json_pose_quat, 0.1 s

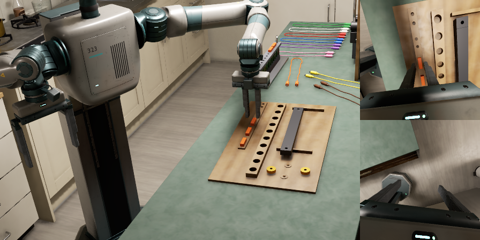R 456 -393 268, 0 0 -100, 0 -100 0, 128. L 430 391 54, 0 0 -100, 86 51 0, 29. Base. Camera 1668 -799 960, -73 50 -47, 61 78 -11
{"right": {"position": [0.456, -0.393, 0.268], "rotation": [0.001, -1.000, 0.000, 0.001], "gripper": 0.128}, "left": {"position": [0.430, 0.391, 0.054], "rotation": [0.001, -0.494, -0.869, -0.002], "gripper": 0.029}, "base": [0.000, 0.000, 0.000]}

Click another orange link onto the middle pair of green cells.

{"left": {"position": [0.431, 0.391, 0.047]}}
